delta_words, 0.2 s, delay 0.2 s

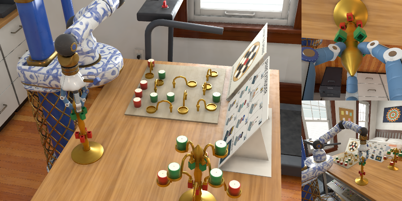R -325 813 1125, -3 100 -1, -63 -3 -78, 21, tips 0 -19 146, 16 10 146, -15 10 147. Base. Camera 1050, -4 58 81, 100 6 0

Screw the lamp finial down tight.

R right 2 up 1 tipnear 1 cw 49 tipright 1 close 15t500513495i486491492m516489490 B500500500
